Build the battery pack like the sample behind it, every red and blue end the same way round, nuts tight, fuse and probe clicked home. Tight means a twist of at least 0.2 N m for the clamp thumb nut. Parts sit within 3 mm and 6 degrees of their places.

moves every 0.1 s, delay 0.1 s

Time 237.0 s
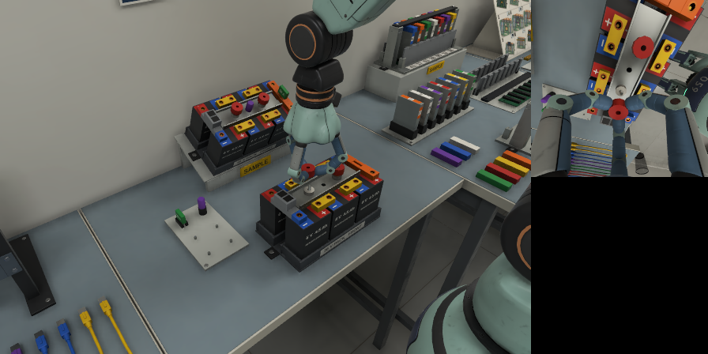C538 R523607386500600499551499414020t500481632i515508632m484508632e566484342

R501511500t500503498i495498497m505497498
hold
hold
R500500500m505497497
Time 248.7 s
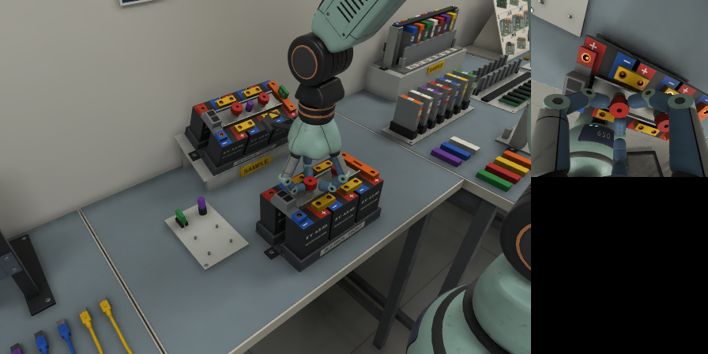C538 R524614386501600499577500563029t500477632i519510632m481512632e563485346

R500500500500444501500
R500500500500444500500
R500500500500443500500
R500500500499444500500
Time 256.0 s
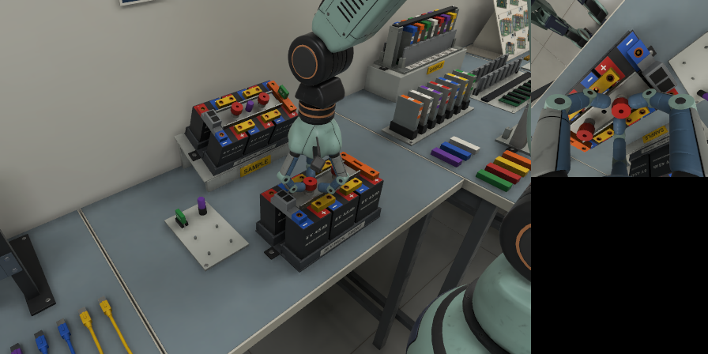C538 R524614386501600499411501545028t500478633i519511633m481511633e563485346

R500500500500444500500
R500500500500444500500
R500500500500444500500
R500500500500444500500
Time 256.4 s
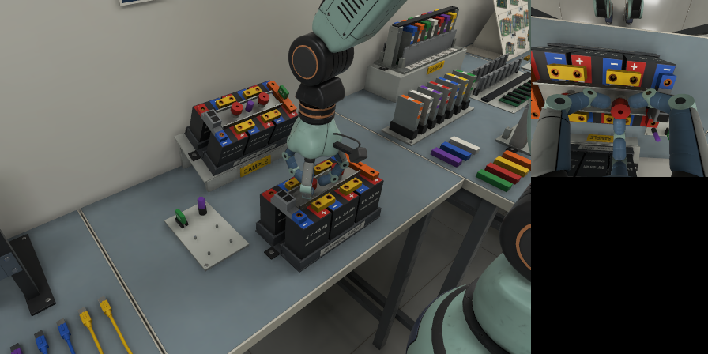C538 R524614386500600499406500465028t500478633i519511633m481511633e563485345

R500500500500444500500
R500500500500444501500
R500500500500444501500
R500500500500444500500
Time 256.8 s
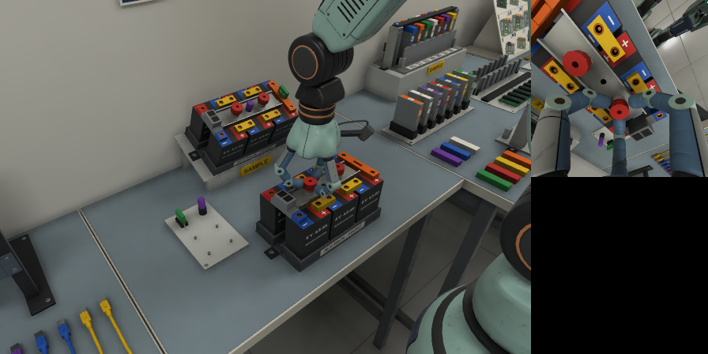C538 R524614386500600499463499407029t500478633i519511633m481511633e563485345

R500500500500443500500
R500500500500448500500t500505500i495498500m505497500
R500500500500466500500
R500500500500485500500t500505500i495498500m501500500
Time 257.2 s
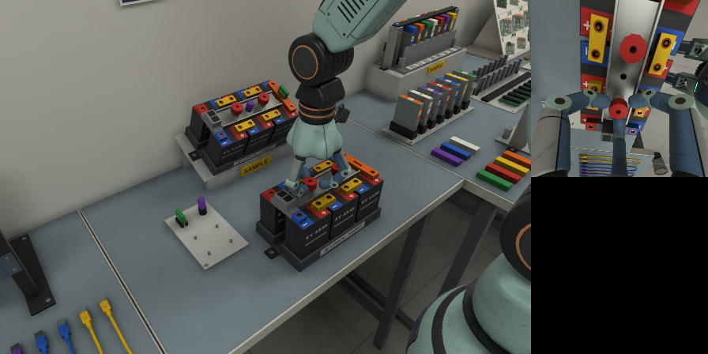C538 R524614386500600499542499409027t500479633i519511633m481510633e563485345

R500500500500496500500t500498500i496497500m500501499
Rt500501498i498498498m504498497
Rt500504497i496497496m508495495
R500500500t500506496i495497495m509495495
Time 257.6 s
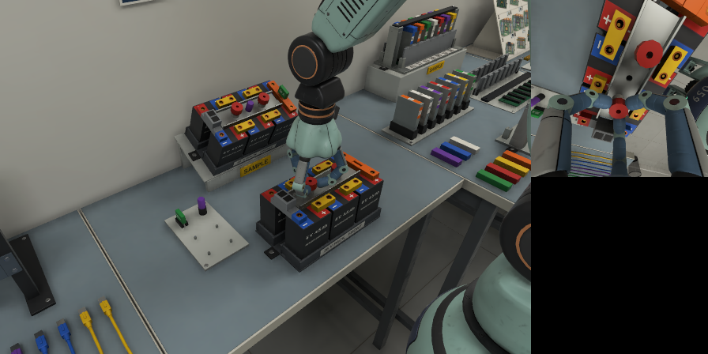C538 R524614386501600499554499416023t500480633i515509633m482510633e563485345

R500500500500504500500t500506497i493496496m509495495
R500500500500523500500t500509495i490494493m512492492
R500499500500544500500i489494493m512491492
R500499500500554500500t500510494i488493491m513491491
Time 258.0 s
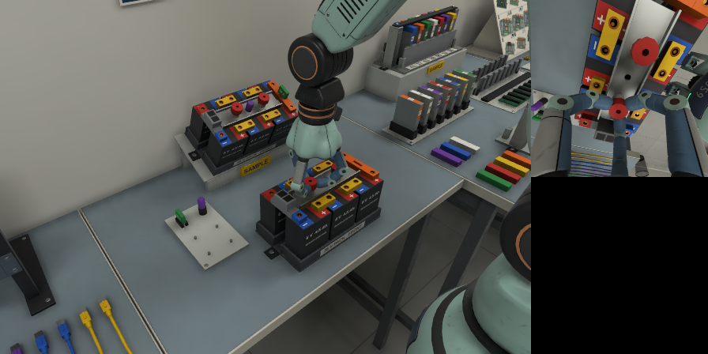C538 R524614386501600499542499409020t500481632i514508632m484510632e563485345

R501499501500556500500t500511493i486492490m515490489
R501499501500556500500t500512492i485491488m516489487
R501499501500556499500t500513492m517488487
R501499501500557499500i484490487
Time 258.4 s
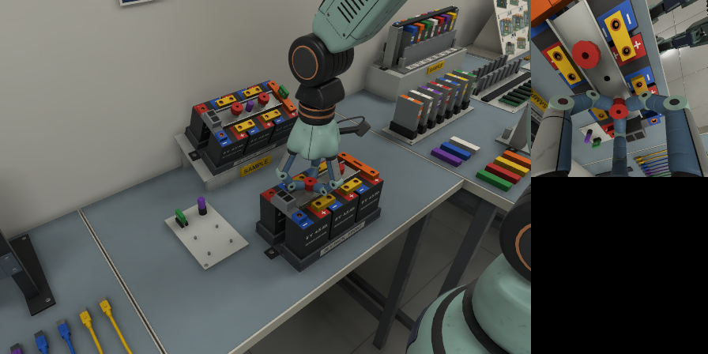C538 R523614386500600499463499407020t500482632i514509632m484510633e563485345

R501499501500557500500t500512492
R501499501500556500500
R501499501500556499500
R502499501500557499500
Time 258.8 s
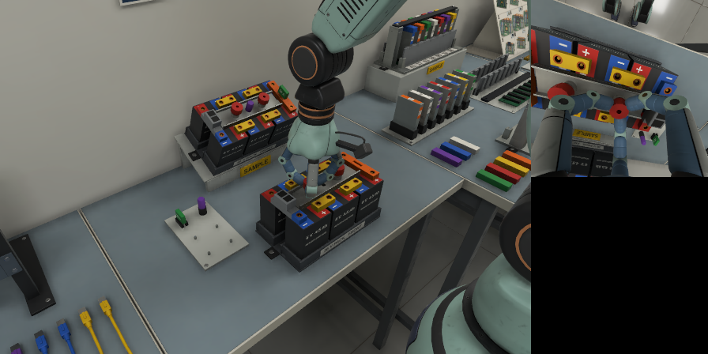C538 R523614386500600499406500466020t500482632i514509632m484510633e563485345

R502499501500556500500
R502499501500556500500m516486487
R502499500500556500500
R502499500500557499500
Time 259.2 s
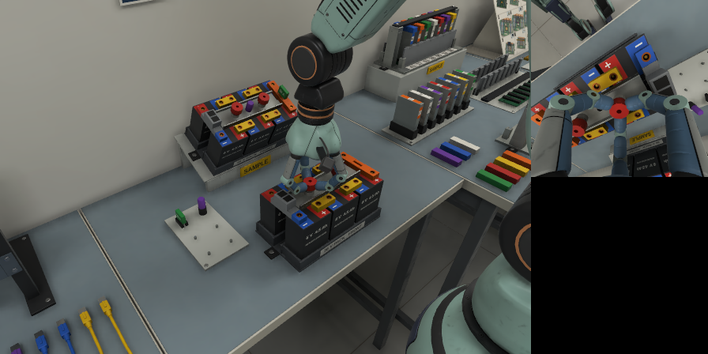C538 R523614386500600499412501547020t500482632i515509632m485510633e563485346

R502499500500556499500
R503499500500556500500
R503499500500556500500
R502499499500557500500
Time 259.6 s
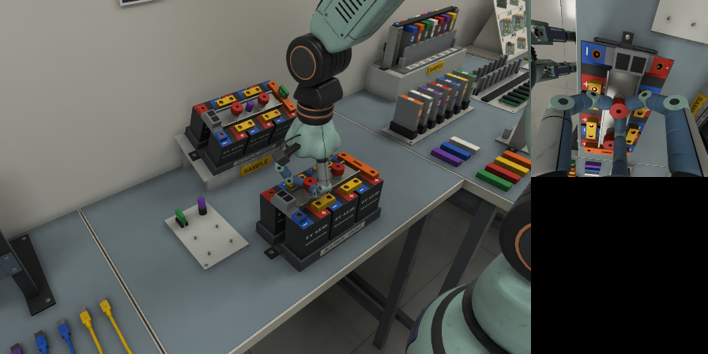C538 R523614386500600499476501597020t500482633i515508632m485510633e563485346

R502499499500556500500
R502499499500556500500m515485486
R502499499500557499500
R502499499500556499500
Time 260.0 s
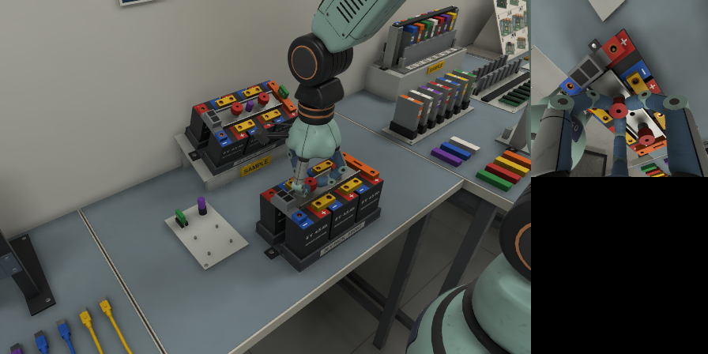C538 R523614386500600499556500583020t500482633i515508632m485510633e563485346

R502499499500556500500
R501499498500556500500
R501499498500557500500t500510494i487493491m512490491
R500499499500557499500t500504498i495497497m504496497
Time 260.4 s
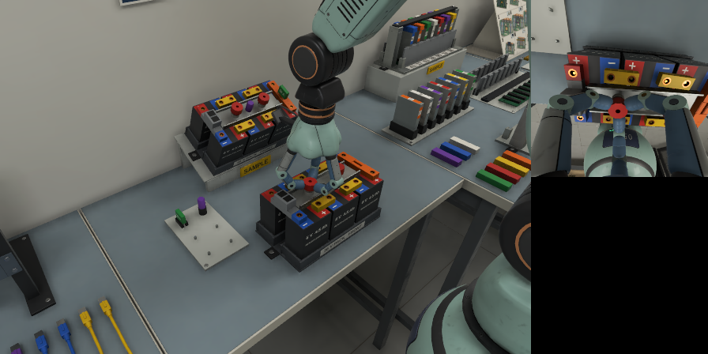C538 R524614386500600499599500514020t500481633i514508632m484509633e563485346

R500499499500548499500t500499500i501500500m499501500
R500499499500509500500t500497500i503502500m497502500
R500500500500468500500t500496500i504502500m497502500
R500500500500448500500
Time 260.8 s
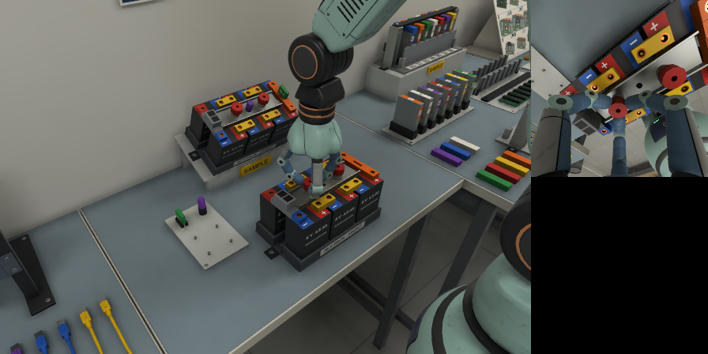C538 R524614386500600499591499459023t500479633i516509633m483510633e563485346

R500500500500445501500
R500500500500443501500t500500499i502501500
R500500500500444500500t500501500
R500500500500444500500t500501500m500500499
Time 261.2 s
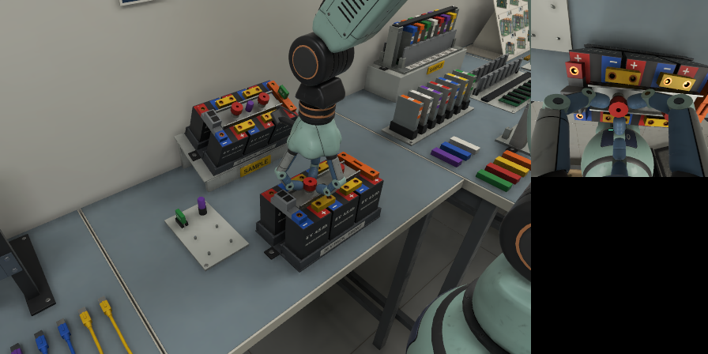C538 R524614386500600499593500537029t500477633i518510633m481511633e563485345

R500500500499445500500
R500500500499444500500
R500500500500444501500
R500500500500444501500
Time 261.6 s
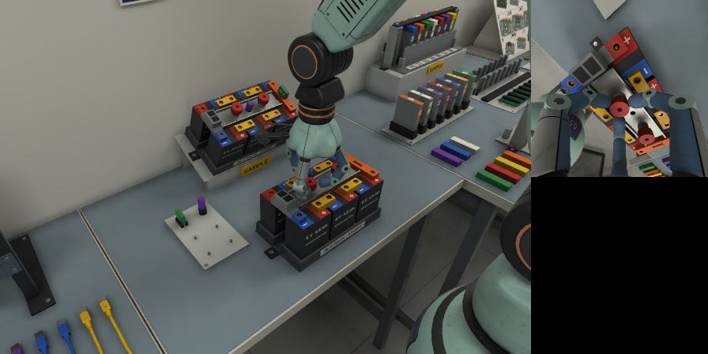C538 R524614386501600499535501594029t500478633i520511633m481511633e563485346

R500500500500444500500
R500500500500444500500
R500500500500444500500
R500500500499445500500
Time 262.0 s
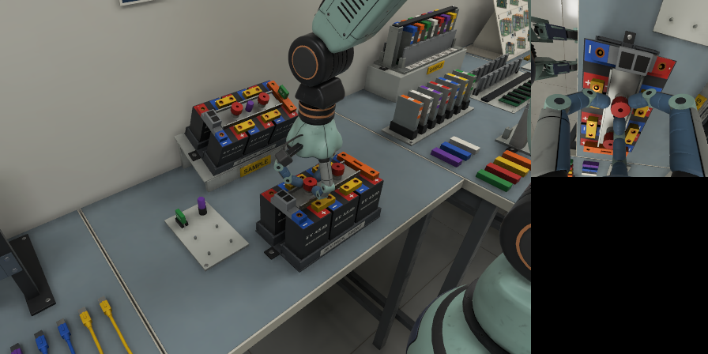C538 R524614386500600499454501589029t500478633i520511633m481511633e563485345

R500500500499444500500
R500500500500444500500
R500500500500444501500
R500500500500444501500
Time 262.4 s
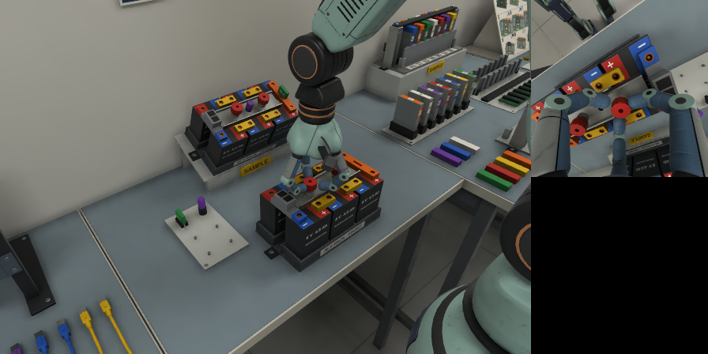C538 R524614386501600499403501526029t500478633i520511633m481511633e563485346

R500500500500445500500
R500500500500444500500
R500500500500444500500
R500500500500444500500
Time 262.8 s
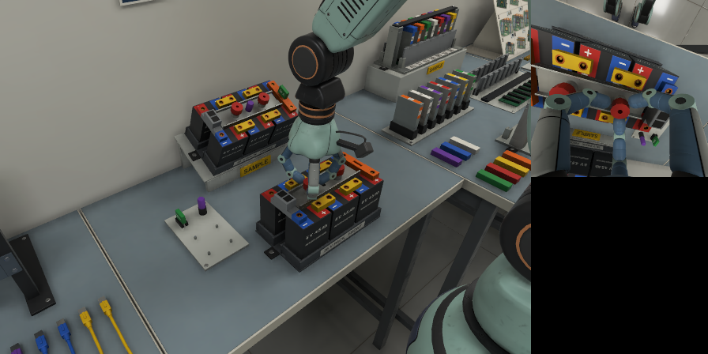C538 R524614386500600499416500446029t500478633i520511633m481511633e563485346

R500500500500444500500
R500500500500444500500
R500500500499444501500
R500500500499444501500
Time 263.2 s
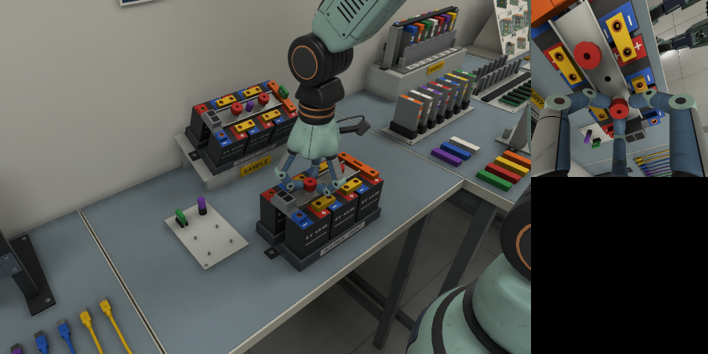C538 R524614386501600499483499401029t500478633i520511633m481511633e563485346

R500500500500448500500t500505500i495498500m504498500
R500500500501465500500
R500500500500485500500t500505500m504498500
Rt500499500i496497500m500500499
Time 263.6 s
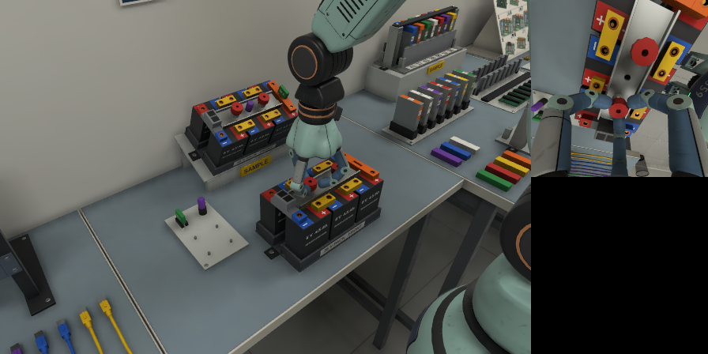C538 R524614386501600499551499414023t500481633i517510633m483510633e563485346

Rt500502498i496497497m504498497
Rt500507495i490494493m511494493
Rt500512492i486492488m516491489
R500499500500504500500t500511493i487492490m514492490
R500499500500523500500t500512492i485491488m516491488
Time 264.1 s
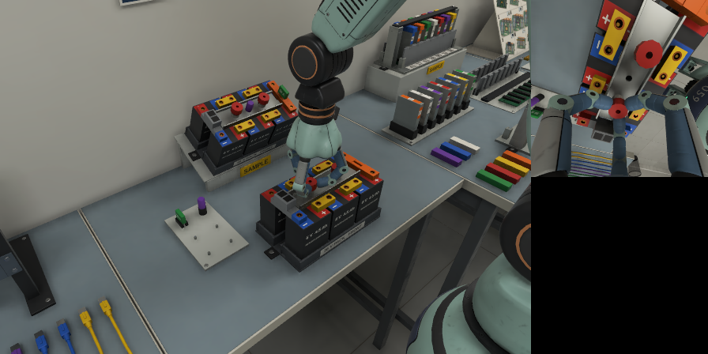C538 R524614386501600499554499416020t500481632i514508632m484509632e563486346

R500499500500544500500t500513492m517490488
R500499500501554500500i484491487m517489487
R500499500501556499500t500515490i482490485m519488485
R500499500500557499500t500516488i480488482m521486482
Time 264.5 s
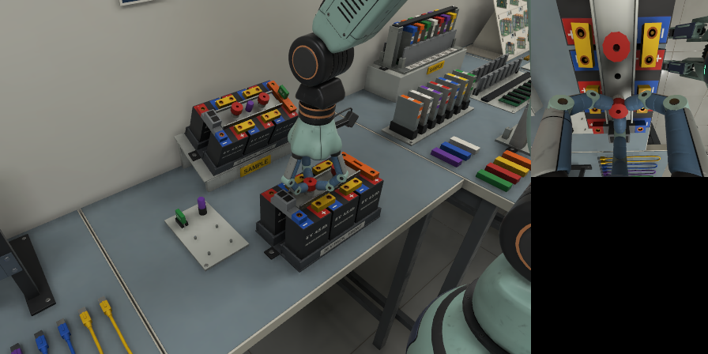C538 R524614386500600499503499400020t500482632i514508632m484510632e563485345

R500499501500557500500t500517488i479488481m522486481
R501499501500557500500
R501499501500556500500
R501499501500557499500m522485481
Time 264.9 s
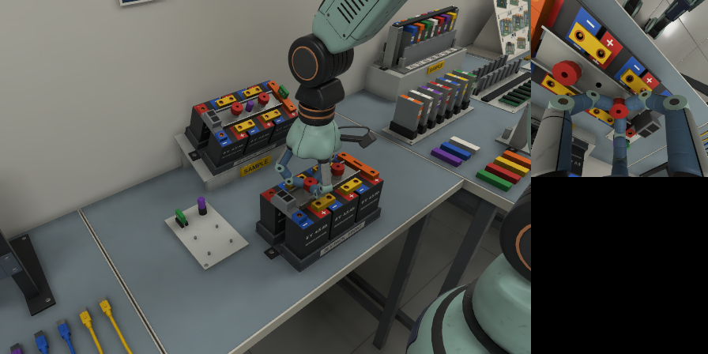C538 R523614386500600499428500431020t500482632i514509632m484510632e563485345

R501499501500557499500
R501499501500557500500
R502499501500556500500
R502499501499556500500
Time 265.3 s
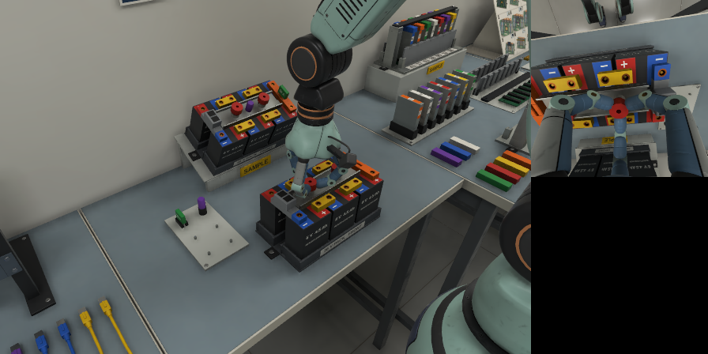C538 R523614386500600500400500508020t500482632i515508632m485510632e563485345

R502499501499556500500
R502499501500556499500i478488480m521484480
R503499500500557499500
R503499500500556500500
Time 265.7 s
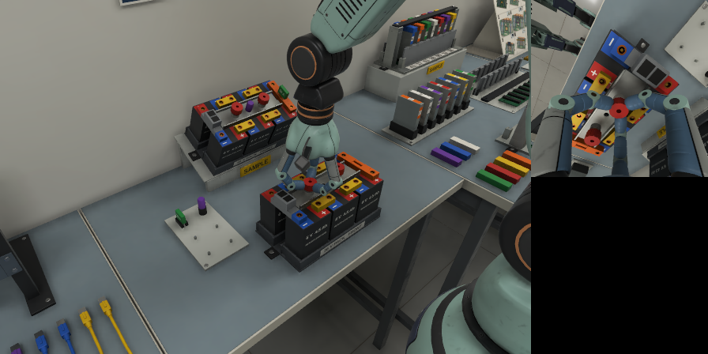C538 R523614386501600499439501579020t500482633i515508632m485511632e563486346

R503499500500557500500
R503499499500557500500t500517487i477489480m520483481
R502499499500557500500
R502499499500556500500
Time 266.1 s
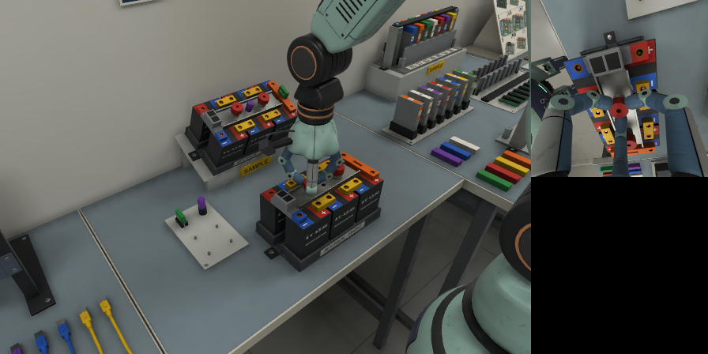C538 R523614386500600499518501598020t500482633i516507632m486511632e563485346

R502499499500556500500
R501499499500557500500i475491480m518482481
R501499499500554500500
R501499500500542500500
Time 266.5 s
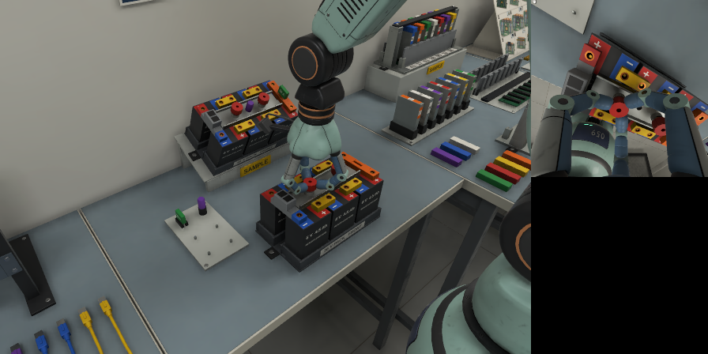C538 R523614386500600499584500554020t500482633i517506632m487511632e563485346

R501499500500528500500i474493480m516480481
R500500500500498500500
hold
hold
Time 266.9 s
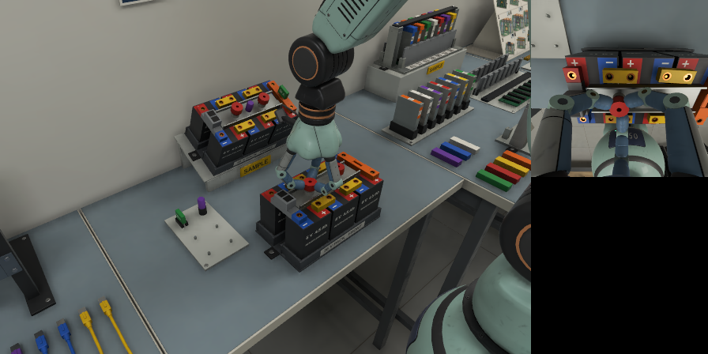C538 R524614386500600499598500521020t500482633i517506632m487511632e563485345

hold
Ri474494480m516479481
hold
R500500499500507500500
R500500499500515500500
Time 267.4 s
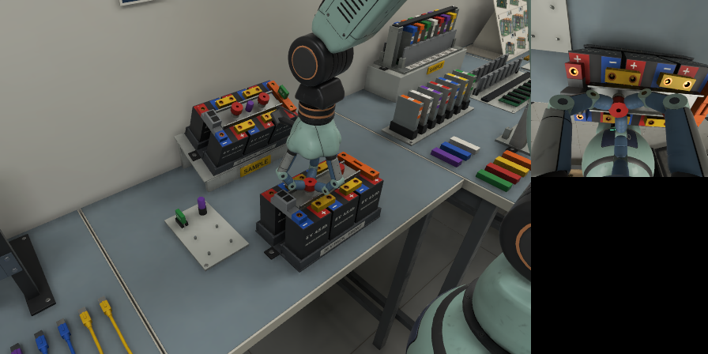C538 R524614386500600499597500526020t500482633i516507632m486511632e563485346

R500500500500515500500
R500500500500494500500m515478480
hold
hold
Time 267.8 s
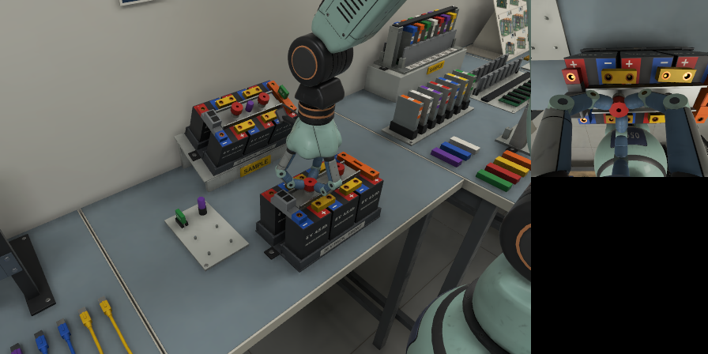C538 R524614386501600499598500519020t500482633i516507632m486511632e563486346

hold
hold
R500499499500494500500t500510493i486495490m511487490
R501499498500489500500t500501499i498499499m501498499
R501499498500491500500t500498500i502501500m499501500
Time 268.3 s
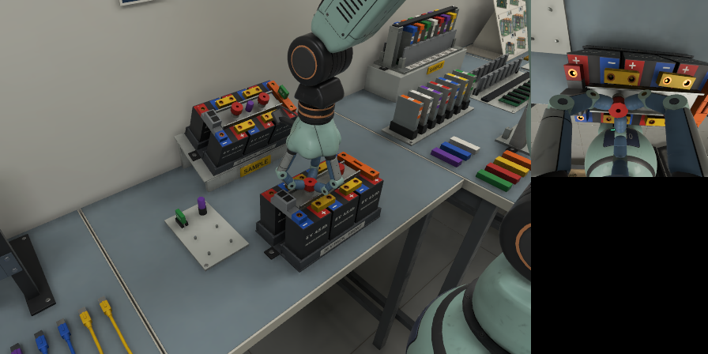C538 R524614386501600499597500526020t500481633i515508632m485510633e563486346

R501499498500493500500t500496500i504502500m497503500
R500499499500477500500t500496500m497503500
R500500499500458501500
R500500500500448501500t500499500
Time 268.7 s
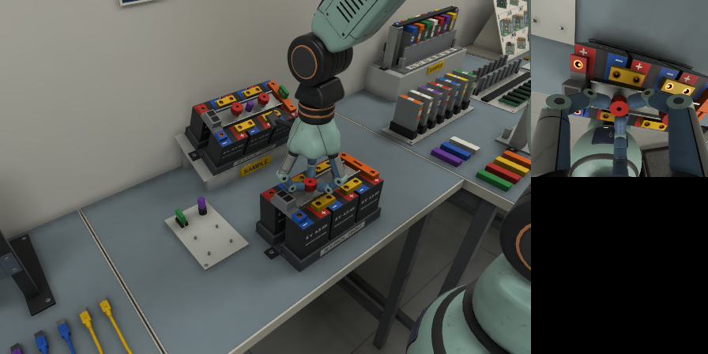C538 R524614386501600499589500546027t500477633i519510633m483512633e563485346

R500500500500446501500
R500500500499446500500
R500500500499447500500
R500500500500446500500
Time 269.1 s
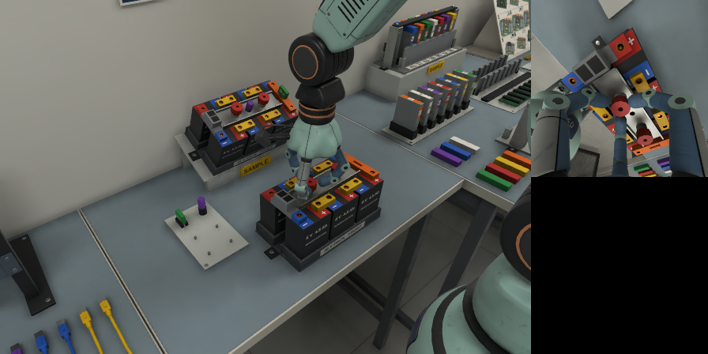C538 R524614386501600499531501595029t500476633i519510633m482512633e563485345

R500500500500446501500
R500500500499446501500
R500500500499450500500
R500500500500469500500i501500500m499500500
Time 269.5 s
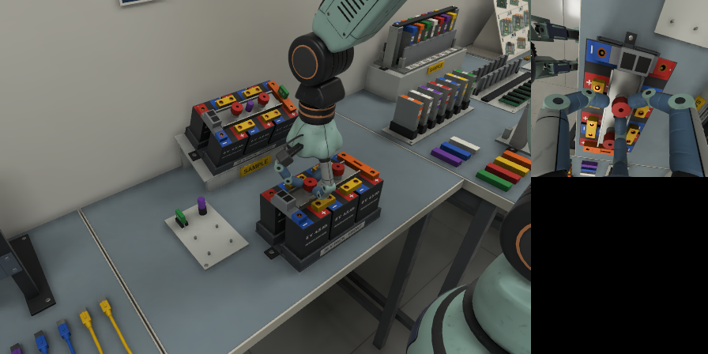C538 R524614386500600499453501588029t500476633i519510633m482512633e563485345

Rt500501500
Ri500501500m499499500
R500500500500500500500t500506500i495498500m504496500
Ri495498500
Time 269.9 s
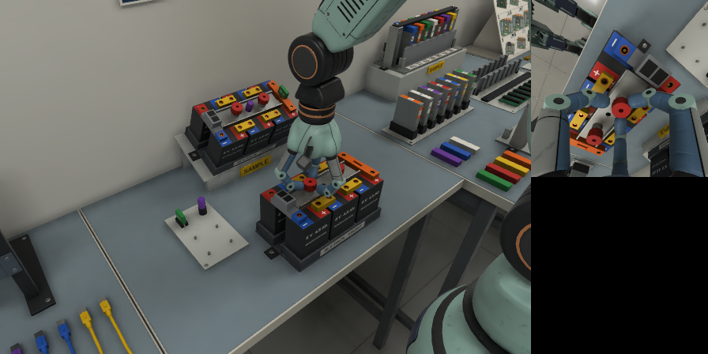C538 R524614385501600499431501572029t500477633i520510633m481512633e563485345

Rt500505500i495498500m504497500
Rt500504500i500501500m500500499
Rt500499500i498499499m502499499
Rt500505495i489494492m511494492
Rt500512491i480489485m520488485
